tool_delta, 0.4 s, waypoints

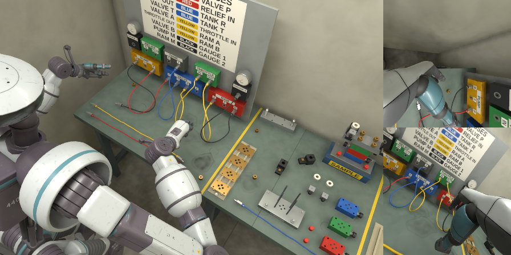R -17 1120 781, 24 90 36, 51 -43 74, 65, tips 23 1 154, 21 119 155, 9 54 93. L -433 1108 1186, 93 24 27, 35 -82 -45, 83, tips 22 14 152, 22 -124 154, 8 -54 93. Base. Camera 2067, 1 80 59, 100 -2 0

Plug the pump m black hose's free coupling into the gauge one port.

R500500500500500500520t498484498i501509498m500500500 L500500500500500500499t500500500i500495498m500500500 B500500500
